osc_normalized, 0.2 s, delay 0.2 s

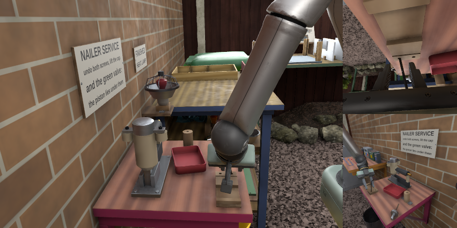R 379 -51 48, -7 -70 -71, 100 -8 -1, 35. Camera 429 643 441, 15 -94 -32, -99 -13 -6

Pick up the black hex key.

[0.022, 0.018, 0.141, 0.244, 0.253, 0.366, 0.36]
